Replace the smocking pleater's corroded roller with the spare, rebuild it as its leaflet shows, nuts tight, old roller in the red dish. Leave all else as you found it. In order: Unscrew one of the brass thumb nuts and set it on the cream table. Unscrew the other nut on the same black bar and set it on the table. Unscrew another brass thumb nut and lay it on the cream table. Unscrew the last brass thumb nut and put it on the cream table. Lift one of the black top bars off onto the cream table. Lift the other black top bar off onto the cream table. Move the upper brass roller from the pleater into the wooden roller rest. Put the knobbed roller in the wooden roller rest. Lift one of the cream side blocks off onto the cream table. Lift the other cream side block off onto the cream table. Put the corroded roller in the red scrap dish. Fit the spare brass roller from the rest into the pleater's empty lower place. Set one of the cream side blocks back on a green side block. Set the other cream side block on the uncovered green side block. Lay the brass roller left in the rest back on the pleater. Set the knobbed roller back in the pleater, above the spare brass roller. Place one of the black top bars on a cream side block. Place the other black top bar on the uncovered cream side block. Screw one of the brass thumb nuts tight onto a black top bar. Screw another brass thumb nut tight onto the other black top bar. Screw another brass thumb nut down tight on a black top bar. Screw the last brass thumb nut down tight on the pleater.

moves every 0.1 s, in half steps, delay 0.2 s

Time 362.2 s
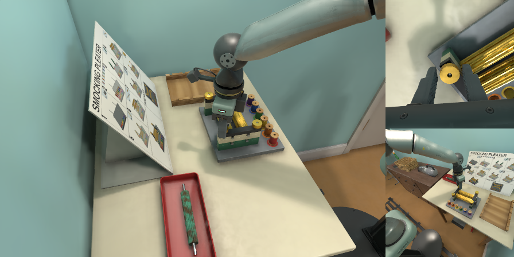C545 R519632375500600500507500600035e596531354

R500500500500384500500
R500500500500384500500
R500500500500382500500
R500500500500382500500
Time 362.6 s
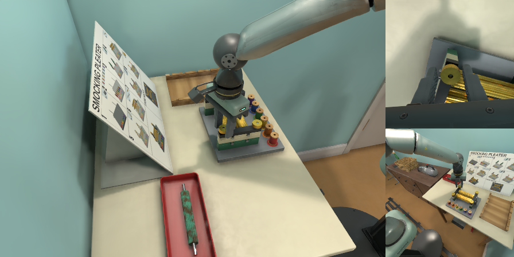C545 R519632375500600500427500568035e597531361

R500500500500382500500
R500500500500382500500
R500500500500382500500
R500500500500382500500
